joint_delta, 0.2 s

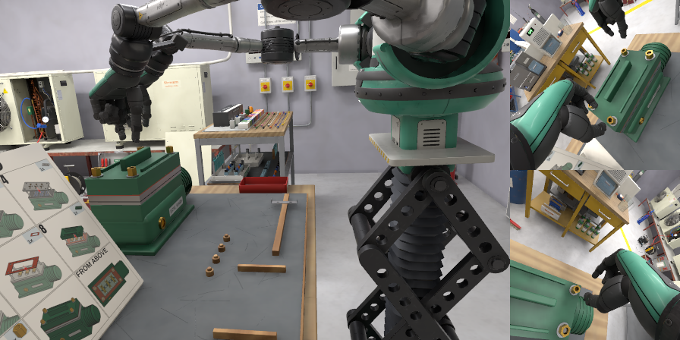R joints 93 8 -86 55 57 -75 60, 659 -22 262, 0 -1 -100, 98 -18 0, 18, tips 15 23 124, 15 70 125, 6 43 75, -10 40 66, -21 39 60. L joints 108 50 -107 90 96 -49 9, 576 184 264, 0 -1 -100, -86 51 0, 18, tips 15 -24 125, 15 -70 126, 6 -43 75, -10 -40 66, -21 -39 60. Torso joints 360. Base. Camera 214 852 374, 16 -95 -27, -99 -15 -6

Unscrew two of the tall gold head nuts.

R500499500499500500500501t500499500i500500500m500500500r500499500l501500499 L500501500500500500499500t500500500i500500500m500499500r500500500l501500500
